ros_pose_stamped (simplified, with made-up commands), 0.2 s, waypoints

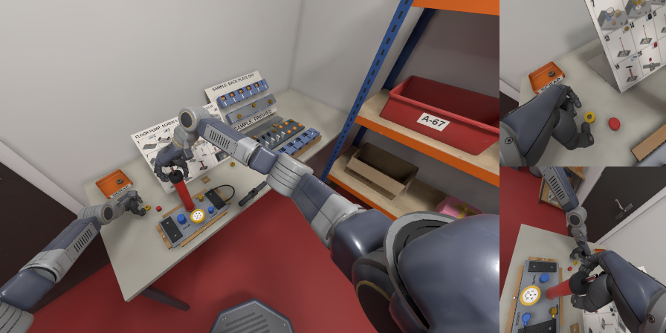R 583 94 996, 0 -1 -100, 13 99 -1, 49, tips 15 15 125, 24 79 125, 7 79 126, -10 40 66, -21 39 60. L 647 287 783, 8 -33 -94, -97 -25 0, 20, tips 17 -22 106, 17 -71 107, 7 -43 74, -10 -40 66, -21 -39 60. Base. Camera 110 -23 1498, 64 -21 -74, -31 -95 0
right_pose: {position: {x: 0.5829, y: 0.0944, z: 0.9959}, orientation: {x: -0.065, y: -0.998, z: 0.005, w: 0.000}}
right_gripper: {position: 0.0491}
right_thumb: {thumb_x: 0.0147, thumb_y: 0.0146, thumb_z: 0.1245}
right_index: {index_x: 0.0237, index_y: 0.0787, index_z: 0.1253}
right_middle: {middle_x: 0.0066, middle_y: 0.0786, middle_z: 0.1257}
right_ring: {ring_x: -0.0099, ring_y: 0.0399, ring_z: 0.0662}
right_little: {little_x: -0.0212, little_y: 0.0391, little_z: 0.0599}
left_pose: {position: {x: 0.6466, y: 0.2866, z: 0.7828}, orientation: {x: 0.777, y: -0.605, z: 0.136, w: 0.107}}
left_gripper: {position: 0.0199}
left_thumb: {thumb_x: 0.0172, thumb_y: -0.0224, thumb_z: 0.1061}
left_index: {index_x: 0.0167, index_y: -0.0713, index_z: 0.1074}
left_middle: {middle_x: 0.0067, middle_y: -0.0435, middle_z: 0.0741}
left_ring: {ring_x: -0.0097, ring_y: -0.0403, ring_z: 0.0658}
left_little: {little_x: -0.0211, little_y: -0.0387, little_z: 0.0599}
base: {forward: 0.0000, left: 0.0000, turn_left: 0.000}

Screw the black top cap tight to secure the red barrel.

right_pose: {position: {x: 0.5823, y: 0.0957, z: 0.9971}, orientation: {x: 0.046, y: -0.999, z: 0.002, w: -0.001}}
right_gripper: {position: 0.0489}
right_thumb: {thumb_x: 0.0145, thumb_y: 0.0148, thumb_z: 0.1245}
right_index: {index_x: 0.0236, index_y: 0.0786, index_z: 0.1253}
right_middle: {middle_x: 0.0066, middle_y: 0.0786, middle_z: 0.1258}
right_ring: {ring_x: -0.0099, ring_y: 0.0400, ring_z: 0.0659}
right_little: {little_x: -0.0210, little_y: 0.0391, little_z: 0.0599}
left_pose: {position: {x: 0.6467, y: 0.2868, z: 0.7827}, orientation: {x: 0.777, y: -0.605, z: 0.136, w: 0.107}}
left_gripper: {position: 0.0195}
left_thumb: {thumb_x: 0.0171, thumb_y: -0.0231, thumb_z: 0.1057}
left_index: {index_x: 0.0165, index_y: -0.0713, index_z: 0.1073}
left_middle: {middle_x: 0.0067, middle_y: -0.0435, middle_z: 0.0742}
left_ring: {ring_x: -0.0098, ring_y: -0.0404, ring_z: 0.0650}
left_little: {little_x: -0.0208, little_y: -0.0386, little_z: 0.0599}
base: {forward: 0.0001, left: 0.0000, turn_left: 0.000}
